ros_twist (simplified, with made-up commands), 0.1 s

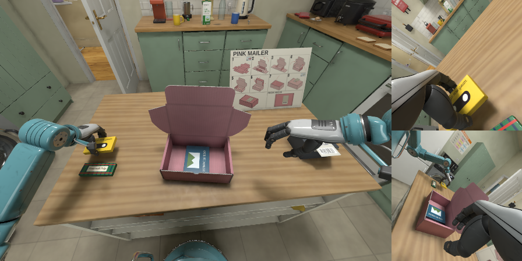R 385 -233 995, 12 22 -97, 46 85 25, 38, tips 15 20 124, 21 73 126, 4 73 125. L 492 385 861, 1 10 -100, -100 -9 -2, 63, tips 15 -10 125, 21 -88 126, 4 -89 125. Base. Head 0 49. Camera 158 0 1330, 66 0 -75, 0 -100 0

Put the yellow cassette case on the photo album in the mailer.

right_twist: {linear: {x: 0.000, y: 0.000, z: 0.000}, angular: {x: 0.00, y: 0.00, z: 0.00}}
right_gripper: {position: 0.038}
right_thumb: {thumb_x: 0.000, thumb_y: 0.000, thumb_z: 0.000}
right_index: {index_x: 0.000, index_y: 0.000, index_z: 0.000}
right_middle: {middle_x: 0.000, middle_y: 0.000, middle_z: 0.000}
left_twist: {linear: {x: -0.031, y: -0.088, z: 0.047}, angular: {x: 0.01, y: 0.06, z: -0.68}}
left_gripper: {position: 0.049}
left_thumb: {thumb_x: 0.000, thumb_y: 0.000, thumb_z: 0.000}
left_index: {index_x: 0.000, index_y: 0.000, index_z: 0.000}
left_middle: {middle_x: 0.000, middle_y: 0.000, middle_z: 0.000}
cmd_vel: {linear: {x: 0.000, y: 0.000}, angular: {z: 0.00}}
head: {pan: 0.00, tilt: 0.00}
